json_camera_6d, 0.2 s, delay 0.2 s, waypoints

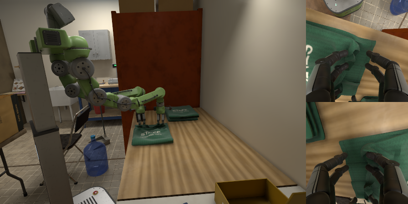R 67 157 1294, 7 89 46, -11 46 -88, 45, tips 18 -30 147, 18 30 146, -18 30 147, -18 -30 147. L -99 164 1291, 3 94 34, -29 -32 90, 43, tips 19 30 147, 18 -29 147, -18 -29 146, -18 30 147. Base. Camera 533, -5 -97 -25
{"right": {"position": [0.067, 0.157, 1.294], "rotation": [0.992, -0.012, -0.126, -0.107, 0.460, -0.881], "gripper": 0.045, "thumb": [0.018, -0.030, 0.147], "index": [0.018, 0.030, 0.146], "middle": [-0.018, 0.030, 0.147], "ring": [-0.018, -0.030, 0.147]}, "left": {"position": [-0.099, 0.164, 1.291], "rotation": [-0.955, 0.123, -0.269, -0.294, -0.319, 0.901], "gripper": 0.043, "thumb": [0.019, 0.030, 0.147], "index": [0.018, -0.029, 0.147], "middle": [-0.018, -0.029, 0.146], "ring": [-0.018, 0.030, 0.147]}, "base": [0.000, 0.000, 0.000]}

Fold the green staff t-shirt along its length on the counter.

{"right": {"position": [0.068, 0.142, 1.290], "rotation": [0.997, -0.020, -0.081, -0.062, 0.476, -0.877], "gripper": 0.049, "thumb": [0.018, -0.033, 0.147], "index": [0.018, 0.033, 0.146], "middle": [-0.018, 0.033, 0.147], "ring": [-0.018, -0.032, 0.147]}, "left": {"position": [-0.101, 0.150, 1.287], "rotation": [-0.975, 0.106, -0.197, -0.222, -0.350, 0.910], "gripper": 0.049, "thumb": [0.019, 0.032, 0.147], "index": [0.018, -0.032, 0.147], "middle": [-0.018, -0.033, 0.146], "ring": [-0.018, 0.033, 0.147]}, "base": [0.000, 0.000, 0.001]}
